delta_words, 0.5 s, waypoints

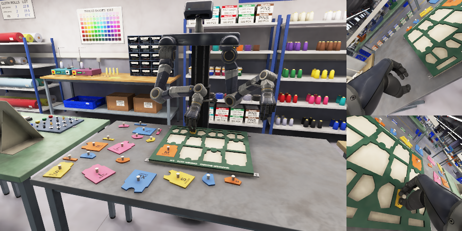R 114 477 1123, -3 100 1, -46 0 -89, 4, tips 15 35 125, 24 52 125, 6 56 125, -10 42 60, -21 41 54. L 498 395 1101, 0 100 0, 26 0 97, 21, tips 15 -28 125, 23 -65 125, 6 -65 125, -10 -41 66, -21 -39 60. Base. Camera 513, 0 33 94, 100 1 0

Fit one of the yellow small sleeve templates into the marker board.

R left 1 down 2 away 2 tipnear 2 tipright 2 open 3t500498500i500503500m500502500r500500500l500500501 L left 1 tipaway 0 close 1t500499499i500501500m500501500r500500500l501500500
